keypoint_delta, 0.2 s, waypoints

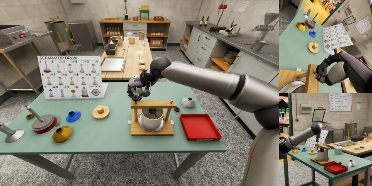R -17 343 356, 0 100 0, -82 0 57, 27, tips 13 19 104, 20 58 105, 5 59 106, -8 36 47. Base. Camera 554, 0 66 75, 100 0 0

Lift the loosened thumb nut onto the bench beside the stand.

R493477504486500506514500494t500511498i499494499m500495499r500499501 B500500500
